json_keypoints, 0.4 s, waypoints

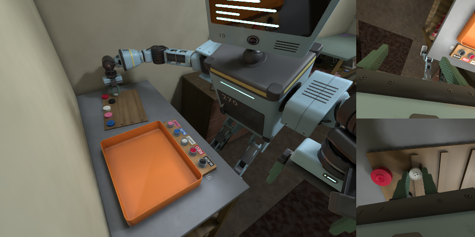R 471 -680 27, -1 -1 -100, -99 16 1, 27. L 460 363 299, 0 1 -100, 0 -100 -1, 110. Base. Camera 748 319 628, -48 -59 -65, -78 62 3
{"right": {"points": [472.2, -679.7, 147.3, 494.4, -684.2, 27.2, 448.4, -676.7, 27.5]}, "left": {"points": [460.3, 361.9, 419.3, 460.5, 297.6, 298.9, 460.5, 427.6, 299.7]}, "base": [0.0, 0.0, 0.000]}

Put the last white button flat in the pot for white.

{"right": {"points": [471.2, -671.7, 169.4, 490.9, -675.7, 49.3, 449.9, -669.1, 49.6]}, "base": [-0.1, 0.1, 0.000]}
